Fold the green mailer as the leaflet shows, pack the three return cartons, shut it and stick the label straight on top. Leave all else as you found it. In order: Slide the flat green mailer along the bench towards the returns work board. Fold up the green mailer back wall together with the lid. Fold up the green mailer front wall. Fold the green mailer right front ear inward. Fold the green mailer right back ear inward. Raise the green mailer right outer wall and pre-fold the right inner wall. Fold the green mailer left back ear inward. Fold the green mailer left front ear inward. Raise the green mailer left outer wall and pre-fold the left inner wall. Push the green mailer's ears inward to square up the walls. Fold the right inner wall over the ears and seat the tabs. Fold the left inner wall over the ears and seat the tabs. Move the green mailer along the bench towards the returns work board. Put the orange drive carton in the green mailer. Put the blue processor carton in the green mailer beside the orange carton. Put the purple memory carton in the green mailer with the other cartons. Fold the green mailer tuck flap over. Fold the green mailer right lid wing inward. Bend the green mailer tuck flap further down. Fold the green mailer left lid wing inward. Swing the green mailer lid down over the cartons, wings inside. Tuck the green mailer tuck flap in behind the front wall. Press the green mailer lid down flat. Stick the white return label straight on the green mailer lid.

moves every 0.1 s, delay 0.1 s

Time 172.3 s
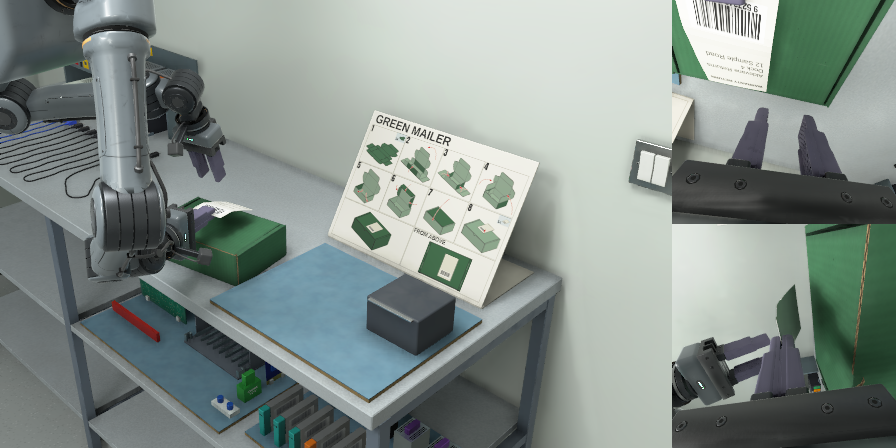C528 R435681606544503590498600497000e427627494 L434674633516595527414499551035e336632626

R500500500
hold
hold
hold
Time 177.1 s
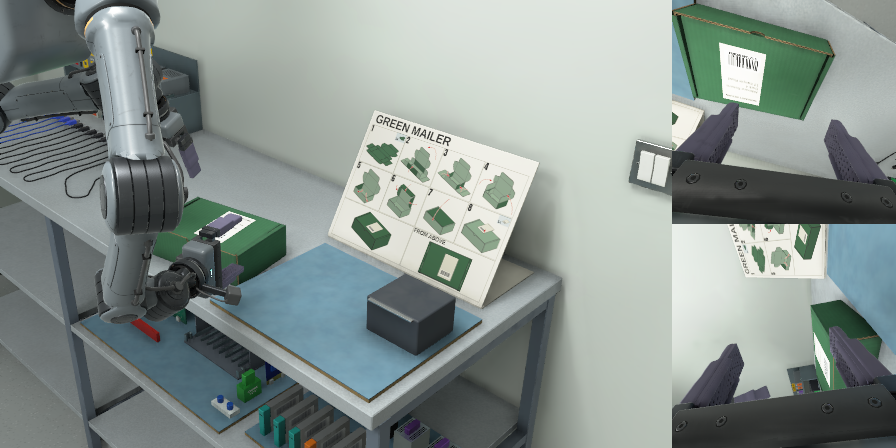C528 R455677566545504589498600497094e439608472 L418661616517595527414501551094e325633628

hold
hold
hold
hold
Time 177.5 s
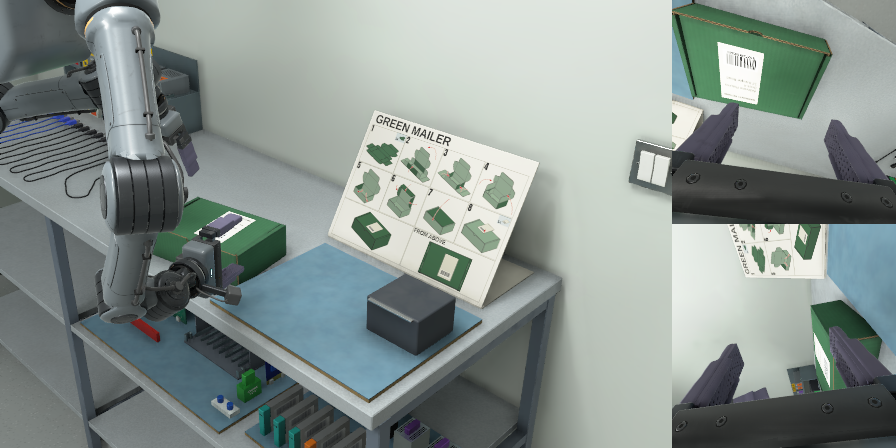C528 R455677566545504589498600497094e439608472 L418661616517595527414500551094e325633628

hold
hold
hold
hold
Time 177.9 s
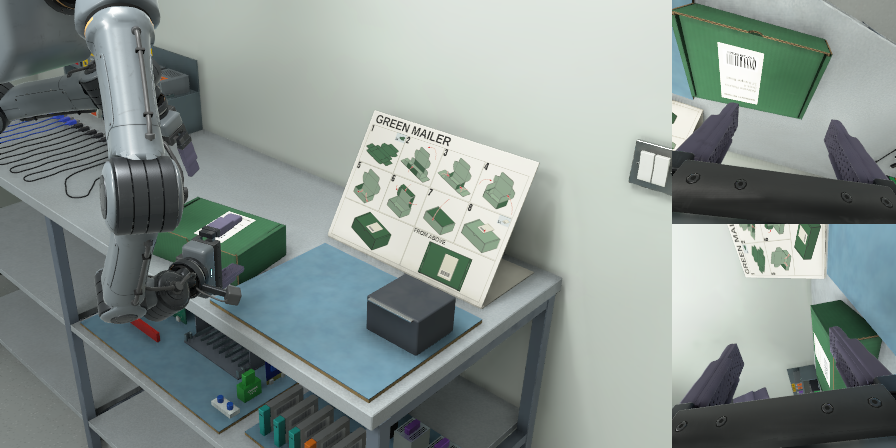C528 R455677566545504589498600497094e439608472 L418661616516595527414500551094e325633628

hold
hold
hold
hold
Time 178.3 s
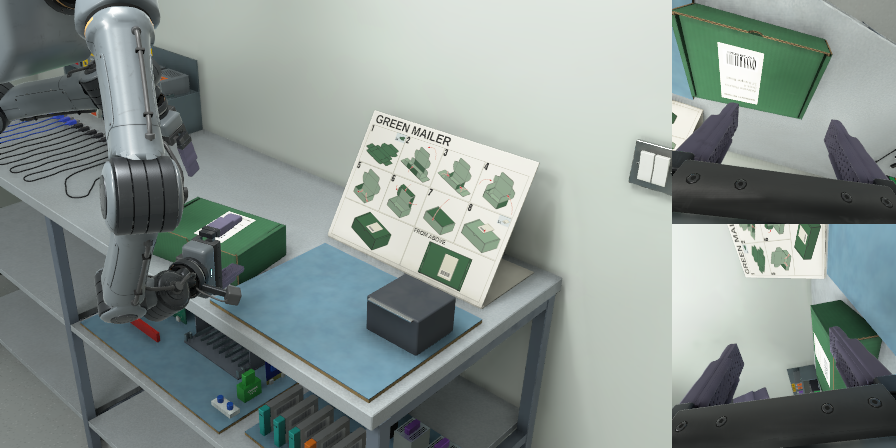C528 R455677566545504589498600497094e439608472 L418661616517595527414500551094e325633628

done
